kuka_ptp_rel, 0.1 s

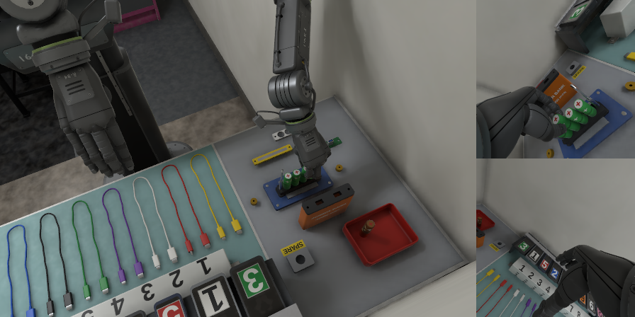R joints 137 5 -113 101 -84 67 -87, 468 75 379, 0 0 -100, 100 0 0, 81, tips 13 -10 103, 18 89 104, 3 90 105, -11 90 102, -24 88 86. L joints 54 77 -78 105 45 -45 45, 495 405 83, -3 11 -99, -100 -1 3, 11, tips 13 -28 105, 19 -52 106, 6 -51 105, -9 -36 47, -19 -35 43. Torso joints 783. Base. Camera 805 147 774, -50 16 -85, 39 92 -6

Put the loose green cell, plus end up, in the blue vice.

L: PTP_REL {A1 0.00, A2 0.00, A3 -0.01, A4 0.01, A5 -0.05, A6 -0.01, A7 0.04}
L: GRIP(0.0)
